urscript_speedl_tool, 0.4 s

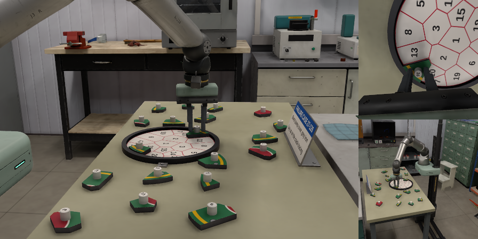R 44 323 1027, 0 100 0, -100 0 -2, 24. Base. Camera 354, -1 28 96, 100 2 0

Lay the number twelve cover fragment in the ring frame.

speedl(in_tool([0.000, 0.000, -0.029, 0.00, 0.00, 0.00]), a=5)
rq_move(199)
set_base([0.000, 0.000, 0.000])
